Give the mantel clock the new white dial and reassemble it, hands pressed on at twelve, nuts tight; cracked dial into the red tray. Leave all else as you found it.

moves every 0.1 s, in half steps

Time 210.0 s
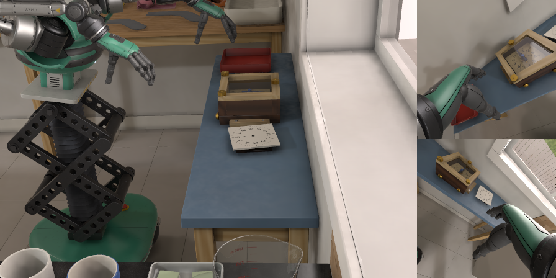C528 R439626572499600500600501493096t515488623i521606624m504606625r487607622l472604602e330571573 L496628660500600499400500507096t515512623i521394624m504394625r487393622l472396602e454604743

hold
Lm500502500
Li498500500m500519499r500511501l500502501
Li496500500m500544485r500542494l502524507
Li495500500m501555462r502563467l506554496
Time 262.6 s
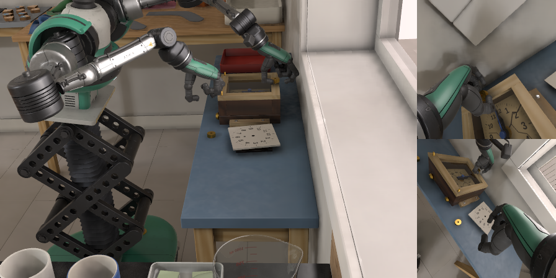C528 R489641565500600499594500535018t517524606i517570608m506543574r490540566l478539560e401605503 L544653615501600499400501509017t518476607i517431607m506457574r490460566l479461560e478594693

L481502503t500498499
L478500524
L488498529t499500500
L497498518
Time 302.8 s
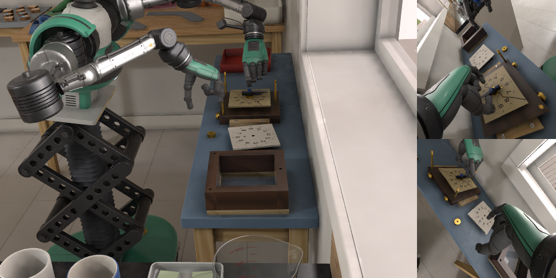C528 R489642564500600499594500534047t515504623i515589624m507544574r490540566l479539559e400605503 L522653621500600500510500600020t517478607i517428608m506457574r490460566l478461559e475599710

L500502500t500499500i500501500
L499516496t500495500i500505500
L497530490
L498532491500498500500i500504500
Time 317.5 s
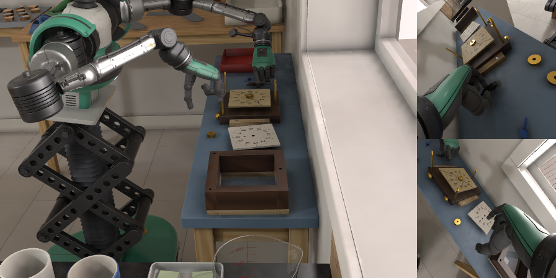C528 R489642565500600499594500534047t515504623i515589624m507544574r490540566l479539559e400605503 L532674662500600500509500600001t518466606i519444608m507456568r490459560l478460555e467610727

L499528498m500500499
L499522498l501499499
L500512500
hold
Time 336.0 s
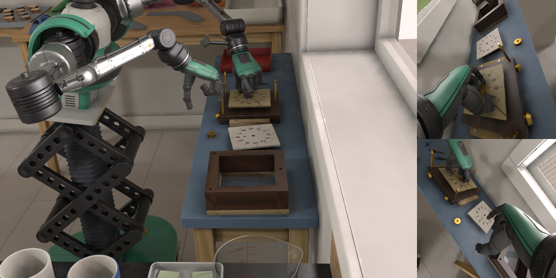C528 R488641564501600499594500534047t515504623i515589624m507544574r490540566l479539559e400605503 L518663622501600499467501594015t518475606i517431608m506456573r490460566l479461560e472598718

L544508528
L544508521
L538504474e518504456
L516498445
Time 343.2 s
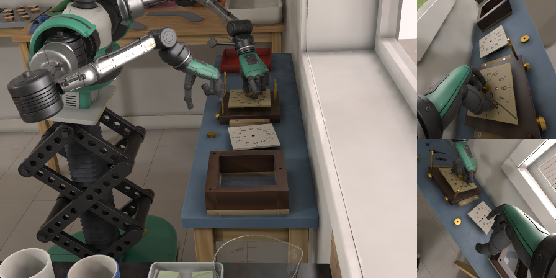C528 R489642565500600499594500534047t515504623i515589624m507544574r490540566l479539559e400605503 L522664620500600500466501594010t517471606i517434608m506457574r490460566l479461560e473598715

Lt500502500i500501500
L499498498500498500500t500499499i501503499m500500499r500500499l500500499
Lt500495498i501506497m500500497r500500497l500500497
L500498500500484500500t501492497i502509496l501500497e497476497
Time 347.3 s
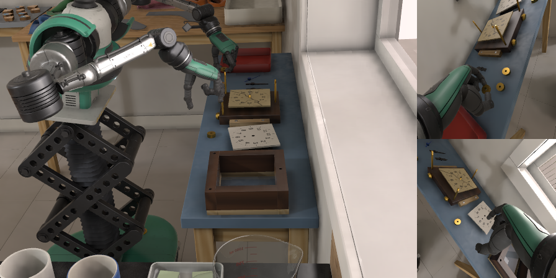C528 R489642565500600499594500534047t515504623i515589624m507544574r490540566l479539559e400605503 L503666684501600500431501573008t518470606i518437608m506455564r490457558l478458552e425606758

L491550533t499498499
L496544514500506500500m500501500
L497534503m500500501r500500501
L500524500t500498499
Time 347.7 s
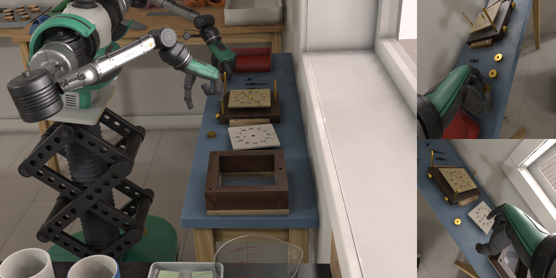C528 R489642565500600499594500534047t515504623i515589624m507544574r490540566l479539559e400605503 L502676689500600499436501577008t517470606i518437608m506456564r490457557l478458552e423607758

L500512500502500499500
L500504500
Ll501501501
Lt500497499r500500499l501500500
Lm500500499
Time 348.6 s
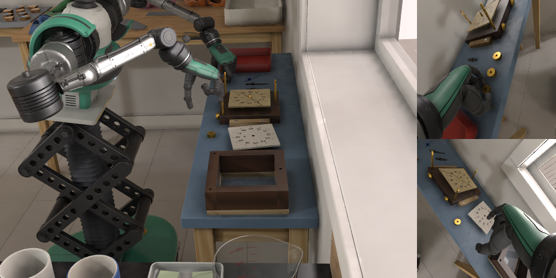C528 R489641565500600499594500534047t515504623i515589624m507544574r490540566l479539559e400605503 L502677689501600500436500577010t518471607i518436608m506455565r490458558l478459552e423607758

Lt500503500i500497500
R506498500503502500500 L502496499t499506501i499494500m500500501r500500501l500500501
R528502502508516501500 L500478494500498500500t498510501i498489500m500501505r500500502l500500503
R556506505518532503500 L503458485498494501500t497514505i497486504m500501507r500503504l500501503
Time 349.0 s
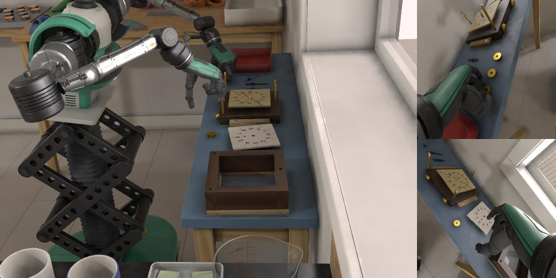C528 R491641565500600502595499530047t515504623i515589624m507544574r490540566l479539559e402605503 L502675688501600500436501577020t517478607i517429608m506456567r490458559l478459553e423607758

R577508508524542504500 L511452457495484504500t497515511i498484512r500502504l501503504
R583508509527546504500 L518456428493476504500t499513515i499487515m500500504r500501504l501502503
R572508508523540502500 L518460412491470505500r500499503l501501503e563478479
R554506505517532501500 L518458406491468505500i500498504m500500502r500500502e571472472
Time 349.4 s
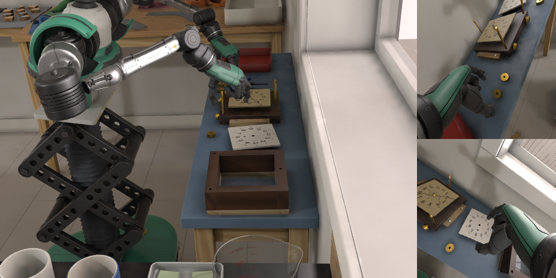C528 R507643567500598519600500500047t515504623i515589624m507544574r490540566l479539559e415605505 L505666675498600495425502566046t515495622i515411623m506456573r490459564l479461557e431605756

R528500502510518499500 L518456406490468503500t500501501r500500502l501500502e576470463
R508500501 L517458408490468503500
L520456408490468503500l500500501
L520456408491468505500
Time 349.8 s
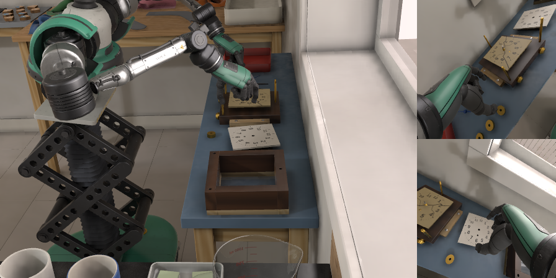C528 R511643568502597523600500492047t515504623i515589624m507544574r490540566l479539559e418606506 L509657655497599488412503547046t515495623i515411624m506456574r490459566l479461559e447598747

L518458406491466505500
L518458406490466503500e569470429
L518458406490468503500e562466425
R500498500 L519458411490470503500t499500500e555470420
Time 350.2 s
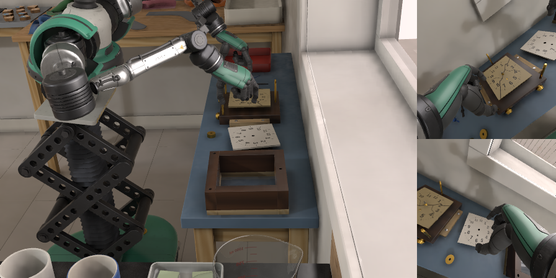C528 R511643568502597523600500492047t515504623i515589624m507544574r490540566l479539559e418606506 L512648635497598481403502525048t515496623i515411624m506456574r490459566l479462559e462592732

L515464422491474505500t501499500
L511474441493478504500
L507486468t501500500
L502494490
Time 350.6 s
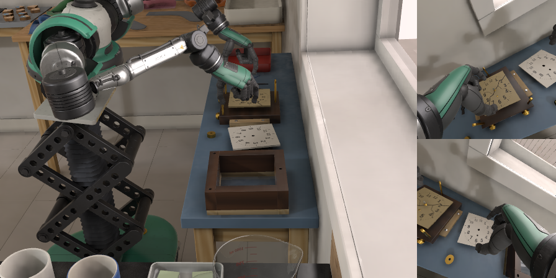C528 R511644568502597523600500492047t515504623i515589624m507544574r490540566l479539559e418605506 L515642622498597476400500510047t515496623i515411624m506456574r490459566l479462559e469589720

hold
L498500501500500500500
B500501500
B500507500
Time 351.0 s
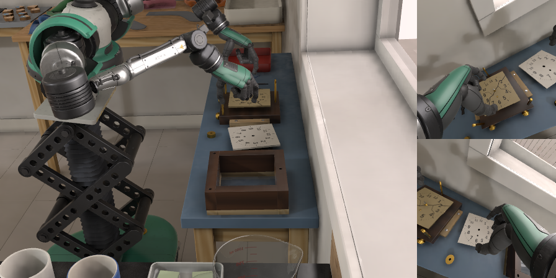C528 R511643568502597523600500493047t515504623i515589624m507544574r490540566l479539559e418605506 L515642622498597476400500509047t515496623i515411624m506456574r490459566l479462559e469589720

B500518500
B501531499
B501543499
B501552499
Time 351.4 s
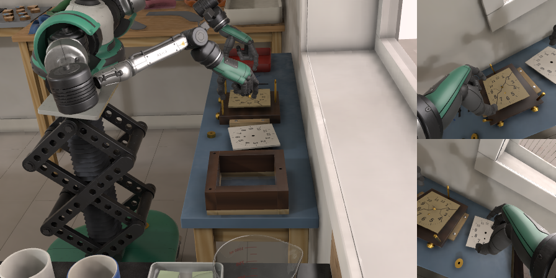C528 R512643578502597523600499492047t515504623i515589624m507544574r490540566l479539559e418605517 L516642633498597476400500510047t515496623i515411624m506456574r490459566l479462559e470589731

B500558499
B501559499
B501557499
B501553499
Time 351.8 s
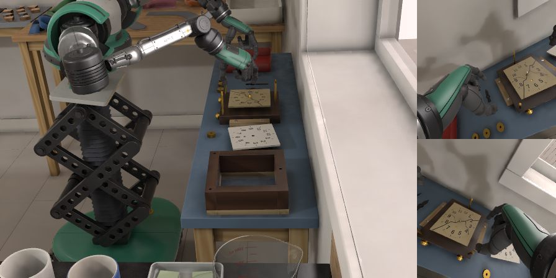C528 R514643604502597523600499492047t515504623i515589624m507544574r490540566l479539559e420605542 L518642658498597475400500510047t515496623i515411624m506456574r490459566l479462559e473589755

B500545499
B501535499
B501522500
B500510500
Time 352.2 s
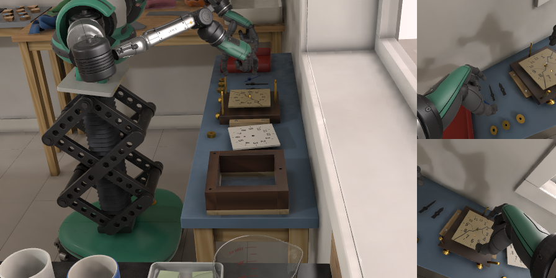C528 R515643620502597522600499492047t515504623i515589624m507544574r490540566l479539559e421605557 L520642674498597475401500510047t515496623i515411624m506456574r490459566l479462559e475589771

hold
hold
hold
hold
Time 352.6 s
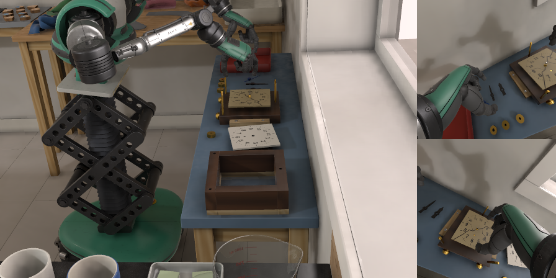C528 R515643618502597523600499492047t515504623i515589624m507544574r490540566l479539559e421605558 L519642673498597476401500510047t515496623i515411624m506456574r490459566l479462559e474589771

hold
hold
hold
hold
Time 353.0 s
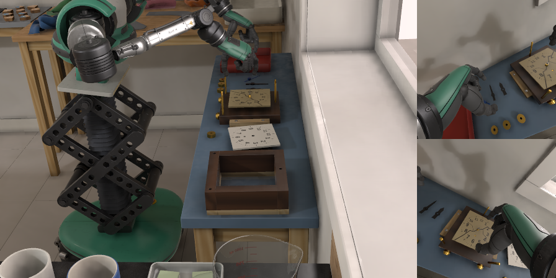C528 R515643619502597523600500492047t515504623i515589624m507544574r490540566l479539559e421605558 L520642673498597476401500510047t515496623i515411624m506456574r490459566l479462559e474589771

R507500474 L503500463
R513502447 L508502423
R516506426 L511504397e534496401
R517510421 L511506389e527498399
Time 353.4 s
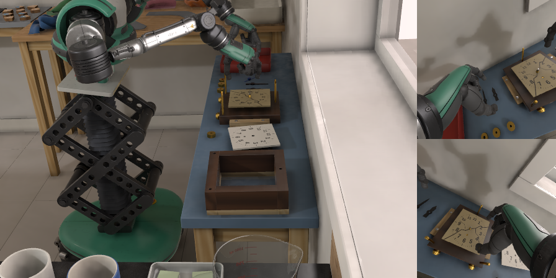C528 R517644610502597523600500492047t515504623i515589624m507544574r490540566l479539559e418606557 L521643660497597476401500510047t515496623i515411624m506456574r490459566l479462559e479589759

R517528433 L511518394e522508395
R512546456 L508532407499498498500e515520406
R506552479500500500500 L505550444e510526437
R502544493 L502556477
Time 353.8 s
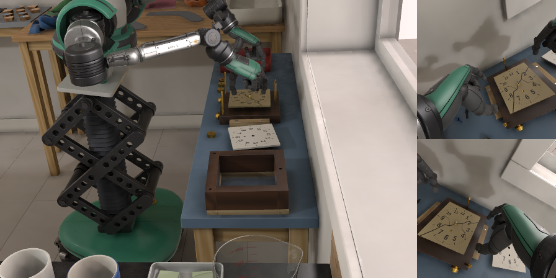C528 R520652600502597523600500492047t515504623i515589624m507544574r490540566l479539559e416607556 L523650641497597476400500510047t515496623i515411624m506456574r490459566l479462559e483592740

R498526501 L500540497
hold
hold
R498500501
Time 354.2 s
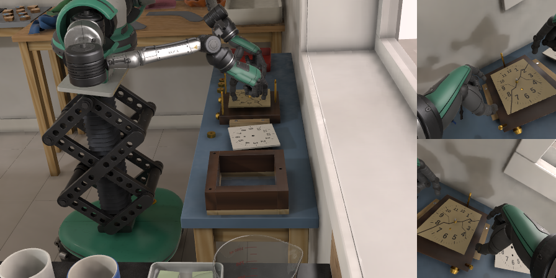C528 R520655600502597523600500492047t515504623i515589624m507544574r490540566l479539559e416607556 L523655641498597475400500510047t515496623i515411624m506456574r490459566l479462559e483595739

R500504503 L500504500
R500520506 L502520499
R501536507 L500536497
R501540507 L499538496
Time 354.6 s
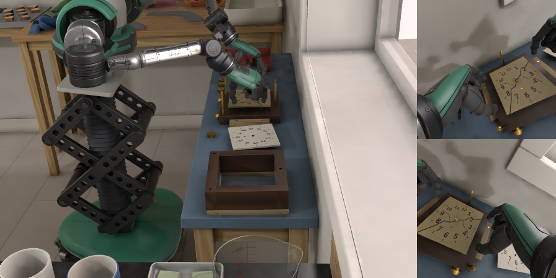C528 R520660601502597523600500492047t515504623i515589624m507544574r490540566l479539559e416608557 L523659641498597475400500509047t515496623i515411624m506456574r490459566l479462559e484597738

R501532507 L499530496
R500526506 L499526496
R498520504 L499522496e501508492
R500512503 L499512498e501502492
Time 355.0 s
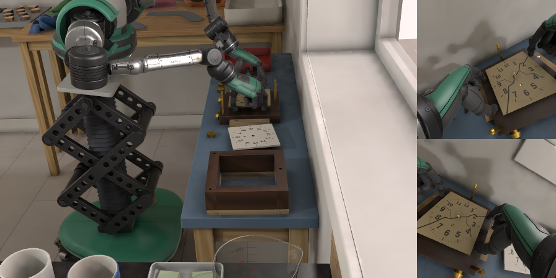C528 R520666602502597523600500492047t515504623i515589624m507544574r490540566l479539559e417609557 L523665640498597475400500509047t515496623i515411624m506456574r490459566l479462559e484600737

Le500498497
R500500500
hold
L500500500
hold
R500500503 L500500497t498500500
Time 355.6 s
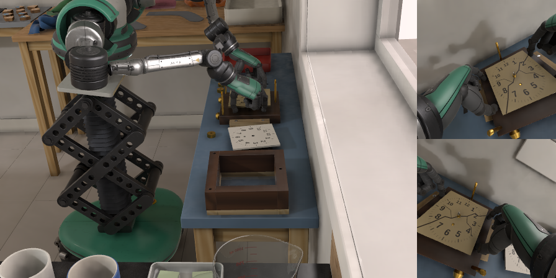C528 R520666602502597523600500492047t515504623i515589624m507544574r490540566l479539559e417610557 L523665639498597475400500509047t515496623i515411624m506456574r490459566l479462559e484600737

R499500508 L498500491
R500500513 L498500488t498500500
R502498514 L500500487t501500500
R502498512 L500500487
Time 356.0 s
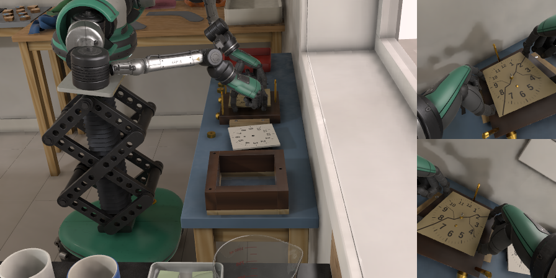C528 R520666604502597523600500492047t513504623i514589624m507544574r490540566l479539559e418610557 L523665637498597476400500509047t513496623i514411624m506456574r490459566l479462559e484600735

R502498512t499501500 L498500488
R502498512 L497500490
Ri502501501 Lt503500500
Rt503500500i504501501 Lt504500500i503499501
Rt504500500 Lt505500500
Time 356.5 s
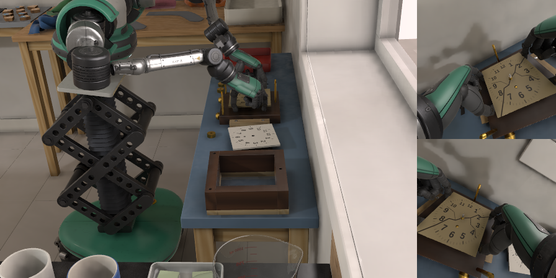C528 R520666604502597523600500491047t511504623i513590624m507544574r490540566l479539559e419610557 L523665637498597476400500509047t512496623i513411624m506456574r490459566l479462559e484600734

Rt505500500 Lt506500500i504500501
R499494508i505500500 L498496494
R499486508t505500500 L498486494t504500500i505500500
R501476510t506500500i505499500 L498476491
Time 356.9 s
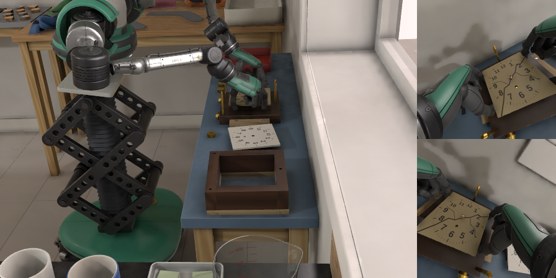C528 R520665604502597523600500491047t512505623i514590624m507544574r490540566l479539559e418610557 L523664637498597476400500509047t512496623i514411624m506456574r490459566l479462559e484600734

R501468510 L496468493t503500500
R501458510 L496458493
R501448510 L496446493t503500500i505500500e496470498
R501440510t504499500 L495438491t502500500
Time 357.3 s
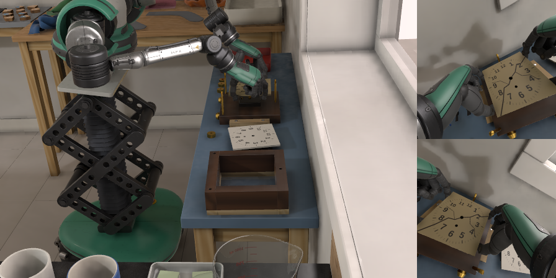C528 R520656604502597523600500491047t513505623i515590624m507544574r490540566l479539559e418608557 L523655637498597476400500508047t512495623i515410624m506456574r490459566l479462559e483596735

R499434511i504499501 L495432491t502500501
R499448511t503499500 L494448492
R499472511i504499501 L495472491i504501501
L495492491
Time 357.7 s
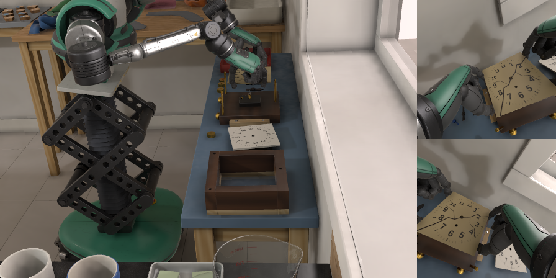C528 R520647604503597523600500490047t514504623i515590624m507544574r490540566l479539559e418606557 L523647637498597476400500508047t511495623i515410624m506456574r490459566l479462559e483592735

Rt501500500
Lt502500500
R500498531t501500501 L495496512i504502501
R502498568t500500501 L497498549e498490551
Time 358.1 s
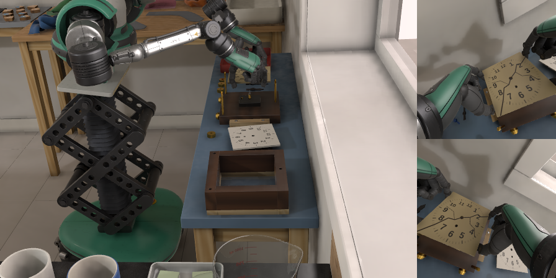C528 R520648607503597523600500490047t512504623i515589624m507544574r490540566l479539559e419607557 L523646640498597476400500508047t511495623i515410624m506456574r490459566l479462559e483592737

R502500602t500500501e551498514 L501500582
R504500620t499500500e564496520 L501500601
R502500626i505498500 L500500607
R502502626 L500500607500506500500
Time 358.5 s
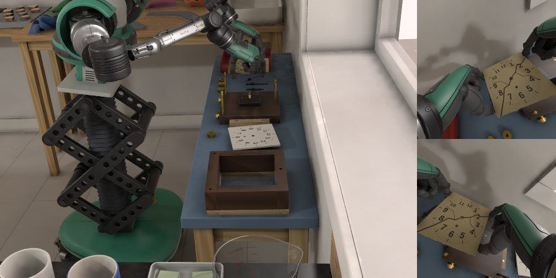C528 R521648629503597523599500490047t511504623i515590624m507544574r490540566l479539559e430606561 L524647662499597475400501508047t511496623i515411624m506456574r490459566l479462559e480591756

R502500624503498500500 L500500607e464502603
R502502626t501501500 L500502607
R502500626 L502500608
R500500628e582498567 L500502609500506503500
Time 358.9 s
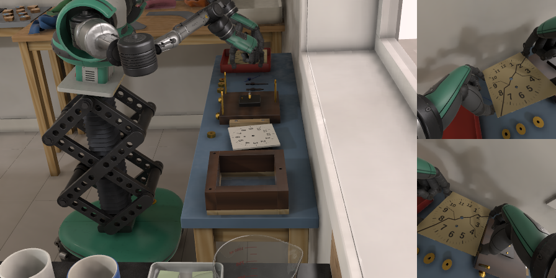C528 R522648653503597523599500489047t511505623i515590624m507544574r490540566l479539559e447607570 L525647686499597476400501508047t511496623i515411624m506456574r490459566l479462559e472593777

R502500626e579494572 L500502607
R500500625e574496579 L500500607
R500504625500496500500i504498501e570500587 L500502607
R500500625e564500595 L500500607
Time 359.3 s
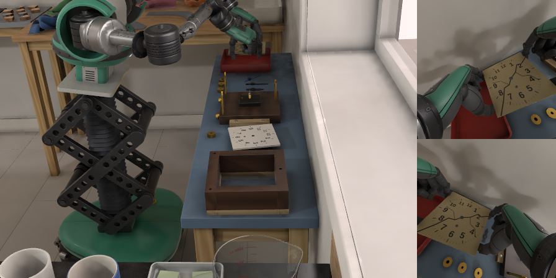C528 R523649677503597522599500488047t511505623i515590624m507544574r490540566l479539559e462607586 L526648710498597476400500509047t511496623i515411624m506456574r490459566l479462559e458596794

R500500625e555500597 L500502607500506500500
R500500625502496499500e548500604 L500500607
R500504625502498499500i505497501e540500607 L502504605i505502500
R499512623e531504609 L502510605
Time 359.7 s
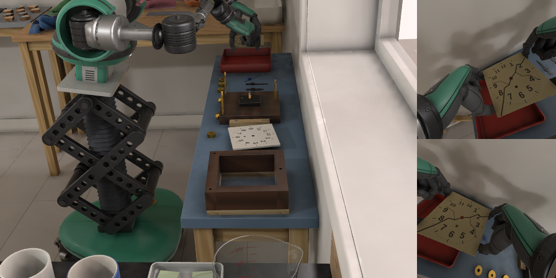C528 R524650700503597522599499487047t511505623i515590624m507544574r490540566l479539559e472606607 L528649734498597476400501510047t512496623i515411624m506456574r490459566l479462559e442600805

R498528601e519512585 L500526581t502499501
R499546561e508522550 L499546543
R499546527e502522522 L496548508
R499524511t501500500 L498526491i504500501
